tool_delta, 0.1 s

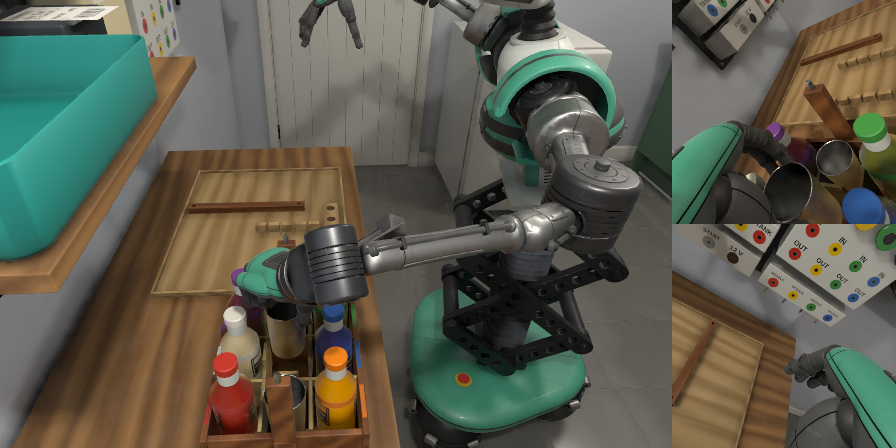R -11 270 1046, 0 100 0, -99 0 17, 96, tips 15 -12 123, 21 106 124, 4 106 125, -13 107 122, -28 104 102. L -71 461 447, -6 99 14, 66 15 -74, 48, tips 15 -16 124, 24 -79 126, 6 -78 125, -10 -42 56, -22 -41 51. Base. Camera 641, 0 58 81, 100 0 0

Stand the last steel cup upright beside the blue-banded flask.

R500500500 L498501508498500503485t501482497i499509499m500508498r500501500l500500500 B500500500
